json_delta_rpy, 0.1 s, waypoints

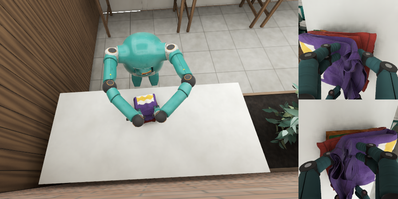R 538 -46 898, -46 -6 -88, -88 -11 47, 30, tips 0 -24 146, 12 23 146, -12 23 147. L 523 89 898, -45 -7 -89, 88 10 -46, 30, tips 0 24 145, 12 -23 147, -12 -23 147. Base. Camera 922 54 1963, -43 -1 -90, 4 100 -4

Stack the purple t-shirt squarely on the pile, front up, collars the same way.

{"right": {"position": {"x": 5.1, "y": 0.1, "z": 0.6}, "rotation": {"roll": 0.3, "pitch": -2.2, "yaw": 0.0}, "grip": 0.25, "thumb": {"thumb_x": 0.0, "thumb_y": -0.1, "thumb_z": 0.0}, "index": {"index_x": 0.0, "index_y": 0.5, "index_z": 0.0}, "middle": {"middle_x": 0.0, "middle_y": 0.2, "middle_z": -0.1}}, "left": {"position": {"x": 5.5, "y": 0.8, "z": 0.7}, "rotation": {"roll": 0.3, "pitch": -2.2, "yaw": 0.0}, "grip": 0.25, "thumb": {"thumb_x": 0.0, "thumb_y": 1.1, "thumb_z": 0.0}, "index": {"index_x": 0.0, "index_y": -0.2, "index_z": -0.1}, "middle": {"middle_x": 0.0, "middle_y": -0.5, "middle_z": 0.0}}, "base": {"forward": -0.2, "left": 0.2, "turn_left": 0.0}}
